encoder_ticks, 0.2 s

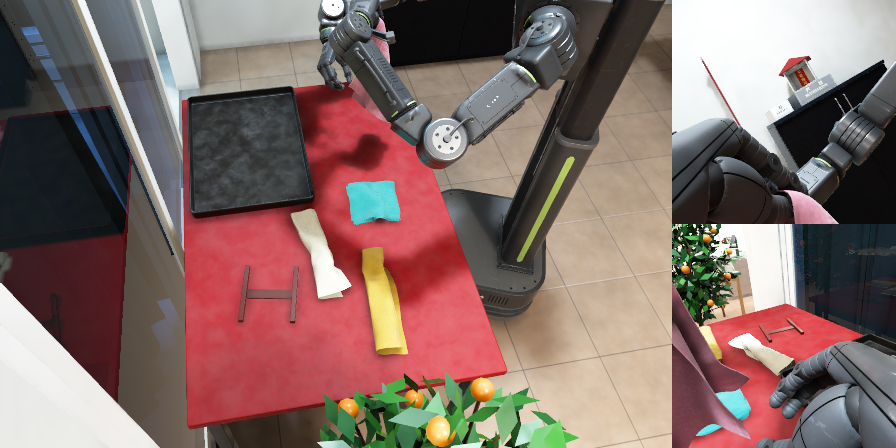R joints 65 3 -67 44 116 -69 -25, 531 106 195, -62 37 -69, 46 89 6, 23, tips 12 21 105, 20 57 105, 5 58 105, -8 33 56, -18 33 50. L joints 54 50 -36 103 132 -68 -40, 454 113 407, -17 -63 -76, -14 78 -61, 0, tips 11 -35 105, 21 -41 105, 3 -40 106, -8 -36 47, -18 -35 43. Torso joints 760. Base. Camera 293 1263 1161, 13 -58 -81, -97 -23 1
2787,2087,1291,2552,3362,1258,1768,23,12,21,105,20,57,105,5,58,105,-8,33,56,-18,33,50,2661,2622,1635,3220,3547,1278,1596,0,11,-35,105,21,-41,105,3,-40,106,-8,-36,47,-18,-35,43,760,0,0,2048

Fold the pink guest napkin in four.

2776,2106,1272,2628,3336,1297,1825,24,12,21,104,20,57,105,5,58,105,-8,33,56,-17,33,50,2662,2622,1635,3220,3547,1278,1596,0,13,-48,100,18,-36,104,4,-33,103,-8,-36,47,-18,-34,43,760,0,0,2048
